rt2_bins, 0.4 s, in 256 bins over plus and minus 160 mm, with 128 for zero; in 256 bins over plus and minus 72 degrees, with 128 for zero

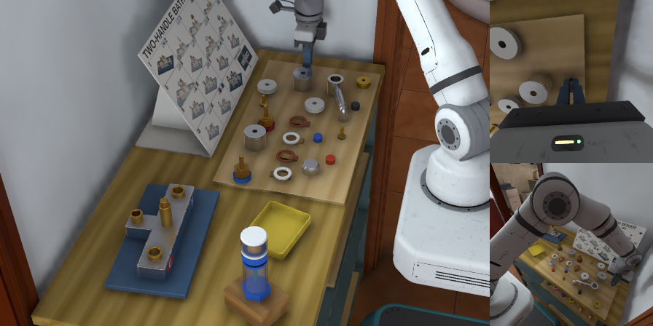R 479 -412 41, 0 0 -100, 0 -100 0, 6. Camera 106 1329 1230, 23 -72 -65, -96 -28 -3

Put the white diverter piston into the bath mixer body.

0 130 134 158 128 128 128 255
